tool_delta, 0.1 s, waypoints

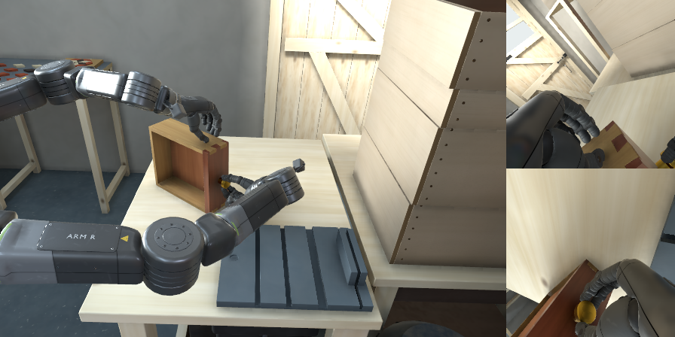R -49 544 789, -79 -1 62, 9 99 12, 22, tips 14 26 124, 24 64 125, 6 63 125, -10 43 56, -22 42 51. L -95 422 838, 26 94 23, -70 34 -62, 15, tips 15 -32 124, 21 -62 125, 4 -61 125, -13 -62 122, -28 -64 109. Base. Camera 642, 2 53 85, 100 -4 0

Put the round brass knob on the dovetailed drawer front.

R500500502500499521485t503516496i498490497m500494498r500499500l501499500 L501503505500500501508t500509502i500500500m500500500r500500500l500499500 B500500500
